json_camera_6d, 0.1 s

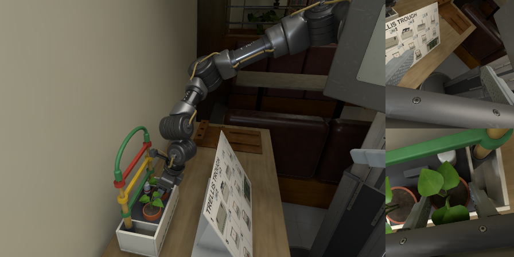R -118 227 791, -41 75 52, 20 -48 85, 59. L 306 20 332, -11 7 99, 92 -36 13, 110. Camera 695, 0 -87 -49
{"right": {"position": [-0.118, 0.227, 0.791], "rotation": [-0.891, -0.451, -0.043, 0.203, -0.482, 0.852], "gripper": 0.059}, "left": {"position": [0.306, 0.020, 0.332], "rotation": [-0.367, -0.930, 0.025, 0.924, -0.361, 0.128], "gripper": 0.110}}

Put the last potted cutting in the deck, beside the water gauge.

{"right": {"position": [-0.118, 0.229, 0.792], "rotation": [-0.891, -0.452, -0.044, 0.202, -0.481, 0.853], "gripper": 0.056}, "left": {"position": [0.306, 0.019, 0.332], "rotation": [-0.368, -0.930, 0.024, 0.923, -0.362, 0.130], "gripper": 0.110}}
